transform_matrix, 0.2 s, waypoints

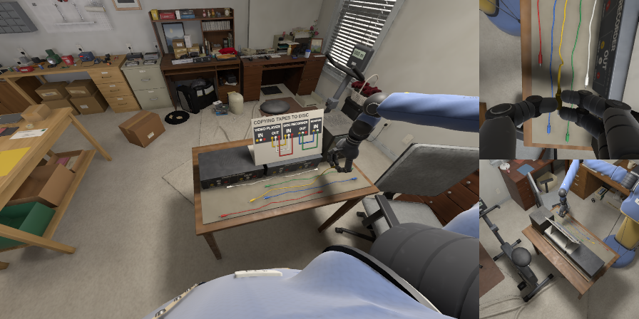R 543 -648 140, -2 2 -100, 100 -1 -2, 3, tips 0 -14 158, 15 12 160, -15 11 160. Base. Camera 131 -28 813, 65 -15 -75, -23 -97 -1
matrix: 0.007 1.000 -0.018 0.543 1.000 -0.007 0.019 -0.648 0.019 -0.018 -1.000 0.140; gripper: 0.003; thumb: 0.000 -0.014 0.158; index: 0.015 0.012 0.160; middle: -0.015 0.011 0.160
base: 0.000 0.000 0.000

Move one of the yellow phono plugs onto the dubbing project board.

matrix: 0.004 1.000 -0.008 0.544 1.000 -0.003 0.012 -0.678 0.011 -0.008 -1.000 0.106; gripper: 0.000; thumb: 0.000 -0.001 0.152; index: 0.015 0.002 0.155; middle: -0.015 -0.005 0.148
